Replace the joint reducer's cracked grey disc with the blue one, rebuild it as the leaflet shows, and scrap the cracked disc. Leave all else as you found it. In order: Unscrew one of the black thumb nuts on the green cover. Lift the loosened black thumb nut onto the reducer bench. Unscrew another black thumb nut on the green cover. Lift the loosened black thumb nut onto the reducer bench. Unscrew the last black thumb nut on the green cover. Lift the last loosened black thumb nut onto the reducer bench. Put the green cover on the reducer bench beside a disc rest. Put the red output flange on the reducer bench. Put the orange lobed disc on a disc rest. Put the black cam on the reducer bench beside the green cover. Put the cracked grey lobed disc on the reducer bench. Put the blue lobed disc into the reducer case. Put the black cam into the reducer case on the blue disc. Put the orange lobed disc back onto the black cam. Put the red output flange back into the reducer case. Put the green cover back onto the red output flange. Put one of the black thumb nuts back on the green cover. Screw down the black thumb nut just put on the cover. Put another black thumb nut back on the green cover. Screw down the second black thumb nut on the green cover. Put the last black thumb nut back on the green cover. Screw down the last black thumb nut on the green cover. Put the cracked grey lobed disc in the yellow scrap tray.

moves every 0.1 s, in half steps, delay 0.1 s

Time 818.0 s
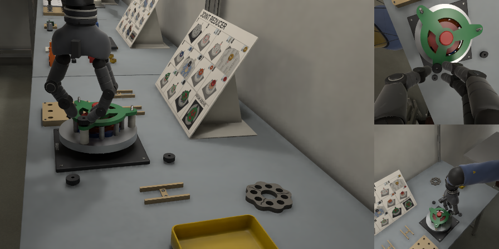C525 R450578438500600500600500503026t500475676i515523677m485523677e383471352

R572480512500438500500m500504501
R581492512500426500500i500502500
R582500514502420499500e540478551
R581500512501416497500
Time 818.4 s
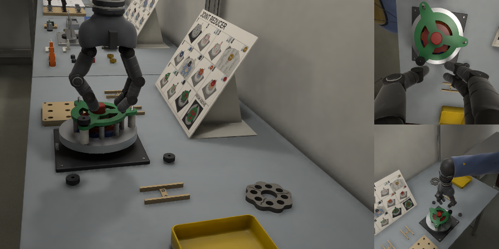C525 R466575440499600500586501550034t500471677i515527678m485528678e391465364

R581500512501414497500
R579504513501414497500
R574520511501412497500e542488555
R566540511501410497500e546498548
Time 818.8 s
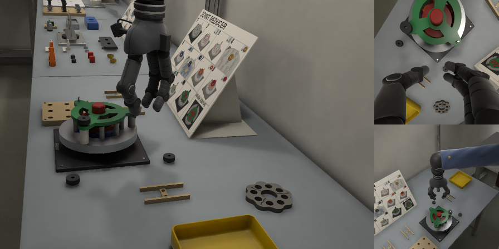C525 R485577443499600500538500593035t500471677i515528678m485528678e400460378

R549556508503412496500e557534511
R530568505503418496500e565570468
R516566501503426496500e551560471
R509554500501434497500e531530495
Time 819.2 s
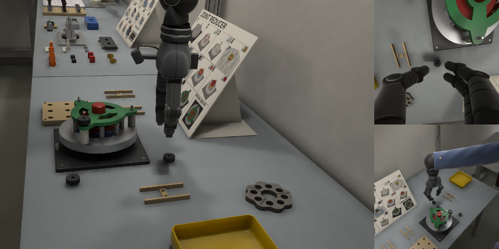C525 R495591444500600501473499596035t500471677i515528678m485528678e412469378

R500534504501456497500
R497518504
R497510499499498498500
R497506499
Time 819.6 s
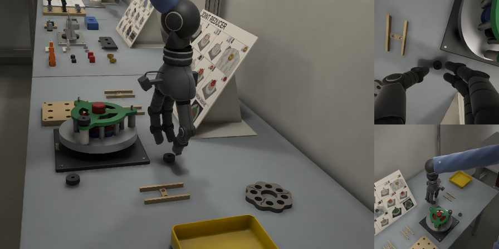C525 R496598445500600501449500586035t500471677i515528678m485528678e414471379

hold
hold
hold
hold
hold
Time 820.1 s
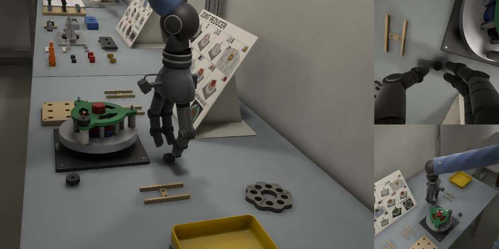C525 R496599445501600500449500586035t500471677i515528678m485528678e414471379

R498504501
R498510501
R498516501
R498518501
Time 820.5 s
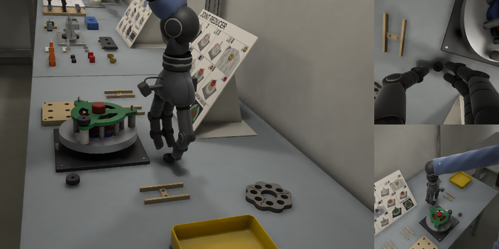C525 R496602445501600500449500586035t500471677i515528678m485528678e415472378

R496516502
R496512500
R497506499
R498502501
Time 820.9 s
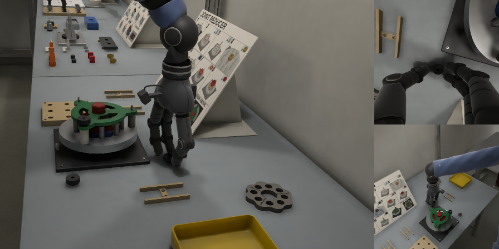C525 R496605445501600500449500586035t500471677i515528678m485528678e417474378

R498500501
hold
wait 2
Rt500505500i500495500m500495500
hold
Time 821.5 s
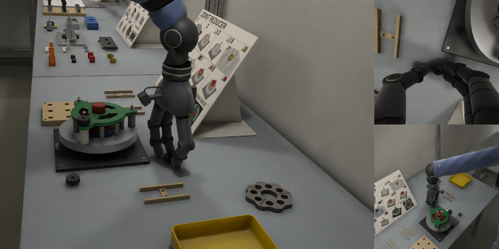C525 R496606445501600500449500586034t500471677i515528678m485528678e417474378

Rt500505500m500495500
Rt500505500i500495500m500495500
Rt500505500i500495500m500495500
Rt500505500i500495500m500495500
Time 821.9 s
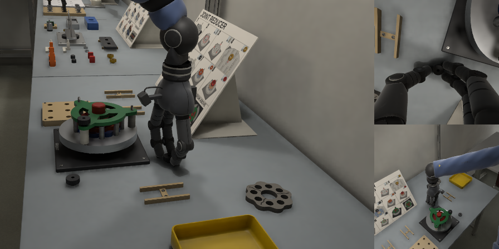C525 R496606445501600500449500586022t500478677i515522678m485522678e417474378

Rt500505500i500495500m500495500
Rt500501500i500499500m500499500
Rt500505498i500497499m500497499
Rt500508496i500494497m500494497
Rt500511496i500492497m500493497
